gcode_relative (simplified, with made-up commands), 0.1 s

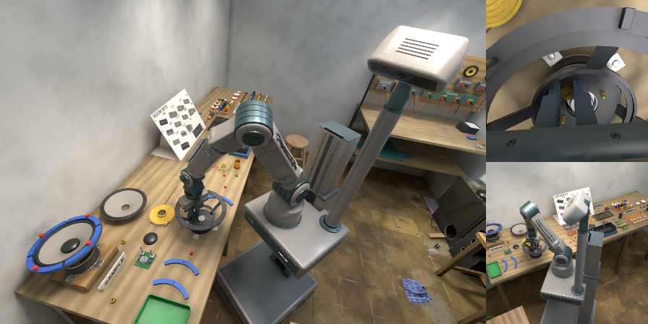R 364 -213 62, 0 0 -100, -99 -13 0, 14. Base. Camera 630 359 848, -52 -60 -62, -80 59 10

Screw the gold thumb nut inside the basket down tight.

G91 G1 X0.0 Y0.0 Z0.0 A0.1 B-0.1 C-0.2 S23.8
